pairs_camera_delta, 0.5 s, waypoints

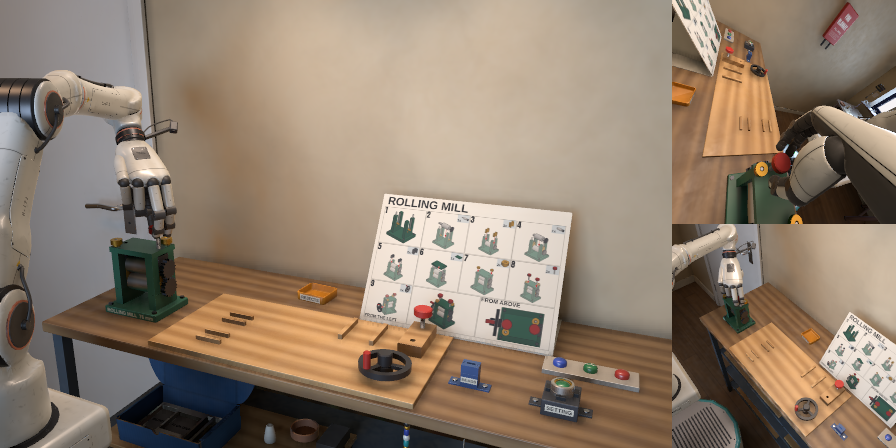R -405 3 1414, 0 96 28, 52 24 -82, 46, tips 21 33 176, 34 100 178, 9 101 178, -14 57 92, -31 56 84. Base. Camera 609, 0 -96 -28

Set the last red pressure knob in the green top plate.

position x=+11 y=-38 z=-14 grip=+4 thumb thumb_x=+1 thumb_y=-3 thumb_z=+0 index index_x=+0 index_y=+1 index_z=+0 middle middle_x=+0 middle_y=+2 middle_z=+0 ring ring_x=+0 ring_y=+0 ring_z=+1 little little_x=+1 little_y=+0 little_z=+1 | base forward=+0 left=+0 turn_left=+0.0
